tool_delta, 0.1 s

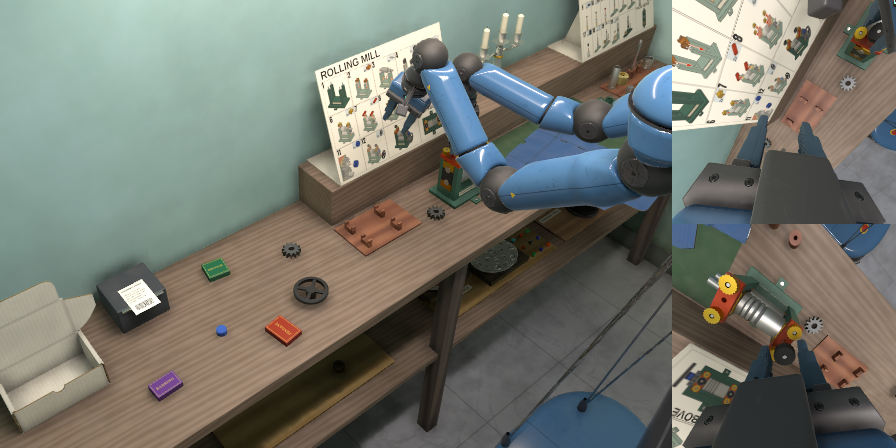R 322 1044 1480, 0 100 0, -4 0 -100, 37. L 154 907 1383, -23 92 31, 80 36 -49, 44. Base. Camera 1224, 1 67 74, 100 -1 0

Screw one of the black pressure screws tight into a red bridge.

R500500500500500449500 L500500500 B500500500
